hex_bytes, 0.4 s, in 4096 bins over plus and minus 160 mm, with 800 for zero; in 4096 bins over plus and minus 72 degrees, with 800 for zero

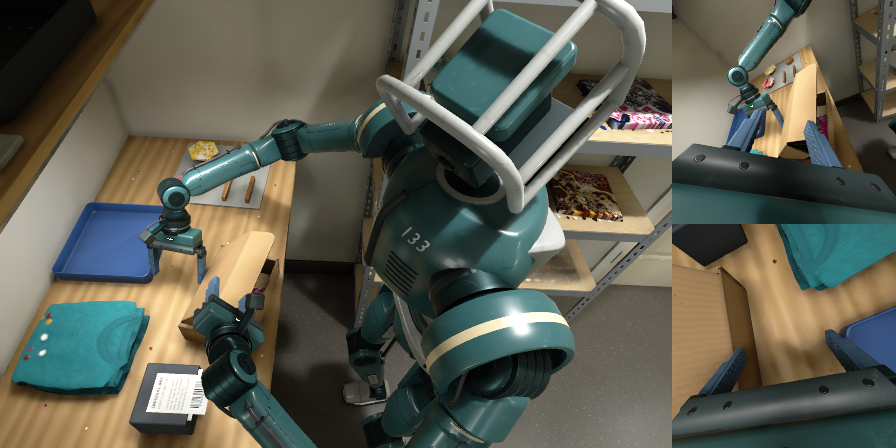R -338 890 559, -5 90 -44, -98 5 21, 110. L -161 695 397, -20 41 89, 71 68 -16, 59. Base. Camera 961, 4 77 64, 100 -5 0

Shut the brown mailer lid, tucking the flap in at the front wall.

8008008008008008000008DA70FB037296AC714766800800800
